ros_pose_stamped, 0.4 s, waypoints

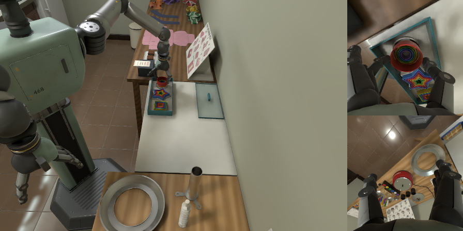R 439 -205 356, 0 0 -100, 0 100 0, 126, tips 0 -75 145, 23 74 147, 0 74 147, -23 74 147. L 101 670 67, -3 -1 -100, 99 13 -4, 70, tips 0 48 145, 23 -94 136, 0 -41 146, -23 -94 136. Base. Camera 860 -241 896, -41 58 -70, 79 61 5
right_pose: {position: {x: 0.4394, y: -0.2045, z: 0.3556}, orientation: {x: 0.000, y: -1.000, z: 0.001, w: 0.001}}
right_gripper: {position: 0.1261}
right_thumb: {thumb_x: 0.0000, thumb_y: -0.0753, thumb_z: 0.1451}
right_index: {index_x: 0.0230, index_y: 0.0736, index_z: 0.1467}
right_middle: {middle_x: 0.0000, middle_y: 0.0736, middle_z: 0.1467}
right_ring: {ring_x: -0.0230, ring_y: 0.0736, ring_z: 0.1467}
left_pose: {position: {x: 0.1005, y: 0.6696, z: 0.0669}, orientation: {x: -0.658, y: -0.752, z: 0.014, w: 0.010}}
left_gripper: {position: 0.0705}
left_thumb: {thumb_x: 0.0000, thumb_y: 0.0476, thumb_z: 0.1450}
left_index: {index_x: 0.0230, index_y: -0.0941, index_z: 0.1359}
left_middle: {middle_x: 0.0000, middle_y: -0.0406, middle_z: 0.1464}
left_ring: {ring_x: -0.0230, ring_y: -0.0936, ring_z: 0.1363}
base: {forward: 0.0000, left: 0.0000, turn_left: 0.000}

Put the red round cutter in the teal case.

right_pose: {position: {x: 0.4392, y: -0.2049, z: 0.3556}, orientation: {x: 0.000, y: -1.000, z: 0.000, w: 0.000}}
left_pose: {position: {x: 0.1003, y: 0.6693, z: 0.0502}, orientation: {x: -0.660, y: -0.751, z: 0.014, w: 0.012}}
left_gripper: {position: 0.0562}
left_thumb: {thumb_x: 0.0000, thumb_y: 0.0454, thumb_z: 0.1451}
left_middle: {middle_x: 0.0000, middle_y: -0.0371, middle_z: 0.1465}
left_ring: {ring_x: -0.0230, ring_y: -0.0933, ring_z: 0.1365}
base: {forward: 0.0001, left: 0.0002, turn_left: -0.001}
